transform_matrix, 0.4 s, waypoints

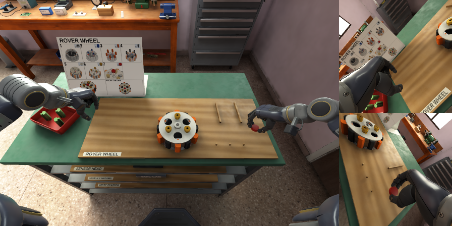R 457 -357 95, 0 0 -100, 79 61 -1, 22, tips 15 28 124, 24 64 125, 6 65 125, -10 40 58, -21 39 53. L 474 295 174, 0 0 -100, -96 26 0, 23, tips 15 -20 125, 15 -73 126, 7 -44 74, -10 -40 66, -21 -39 60. Base. Head 0 52. Camera 108 0 638, 61 0 -79, 0 -100 0
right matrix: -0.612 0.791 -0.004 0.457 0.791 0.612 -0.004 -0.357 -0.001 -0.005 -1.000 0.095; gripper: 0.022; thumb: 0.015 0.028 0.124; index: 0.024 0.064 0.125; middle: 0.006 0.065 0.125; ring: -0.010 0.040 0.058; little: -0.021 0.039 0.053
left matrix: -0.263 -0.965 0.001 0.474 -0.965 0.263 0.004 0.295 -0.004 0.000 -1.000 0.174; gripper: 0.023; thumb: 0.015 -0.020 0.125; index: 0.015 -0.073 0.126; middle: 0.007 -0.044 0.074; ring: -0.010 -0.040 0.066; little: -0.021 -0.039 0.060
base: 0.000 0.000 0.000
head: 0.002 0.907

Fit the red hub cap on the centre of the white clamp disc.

right matrix: -0.613 0.790 -0.006 0.463 0.790 0.613 -0.002 -0.271 0.002 -0.006 -1.000 0.122; gripper: 0.007; thumb: 0.017 0.050 0.117; index: 0.022 0.053 0.122; middle: 0.006 0.055 0.121; ring: -0.010 0.041 0.057; little: -0.021 0.040 0.052
left matrix: -0.263 -0.965 0.001 0.474 -0.965 0.263 0.003 0.294 -0.003 0.000 -1.000 0.174; index: 0.014 -0.073 0.126; middle: 0.006 -0.043 0.074
head: 0.003 0.907
